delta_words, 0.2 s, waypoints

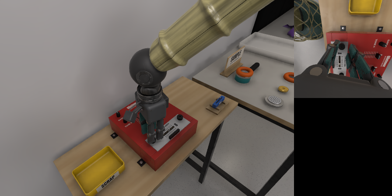R -10 445 354, 0 100 1, -46 -1 89, 30. Camera 564, -4 65 76, 100 6 0

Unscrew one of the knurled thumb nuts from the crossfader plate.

R right 1 down 8 near 4 ccw 1
